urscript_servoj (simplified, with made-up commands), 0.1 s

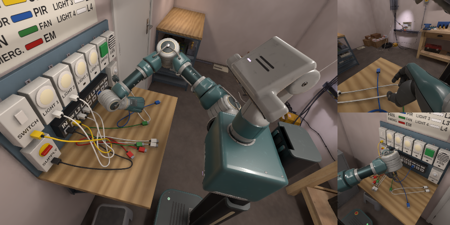R joints 110 36 -128 100 -80 115 49, 455 -294 140, 18 -60 -78, -94 -33 3, 14, tips 15 27 124, 15 68 126, 6 42 73, -10 40 66, -22 40 58. Torso joints 701. Base. Camera 253 312 738, 3 -71 -71, -97 -19 15
servoj([1.9209, 0.6273, -2.2424, 1.7377, -1.3880, 2.0059, 0.8520])
rq_move(218)
set_thumb([0.015, 0.027, 0.124])
set_index([0.015, 0.068, 0.126])
set_middle([0.006, 0.042, 0.073])
set_ring([-0.010, 0.040, 0.066])
set_little([-0.022, 0.040, 0.058])
set_torso([0.701])
set_base([0.000, 0.000, 0.0000])

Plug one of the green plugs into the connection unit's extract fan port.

servoj([1.8646, 0.6183, -2.2312, 1.5640, -1.1501, 2.0024, 1.0752])
set_middle([0.006, 0.043, 0.074])
set_ring([-0.010, 0.040, 0.065])
set_little([-0.022, 0.040, 0.059])
set_base([0.000, 0.000, 0.0001])
